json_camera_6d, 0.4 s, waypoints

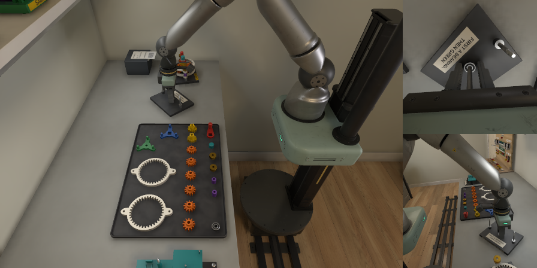R -126 -155 1051, 0 71 71, 0 71 -71, 28. Base. Camera 662, 1 -71 -71
{"arm": {"position": [-0.126, -0.155, 1.051], "rotation": [1.000, 0.005, 0.001, -0.002, 0.707, -0.708], "gripper": 0.028}, "base": [0.000, 0.000, 0.000]}

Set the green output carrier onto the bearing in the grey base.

{"arm": {"position": [-0.126, -0.188, 1.017], "rotation": [1.000, 0.005, 0.001, -0.002, 0.706, -0.708], "gripper": 0.028}, "base": [0.000, 0.000, 0.000]}
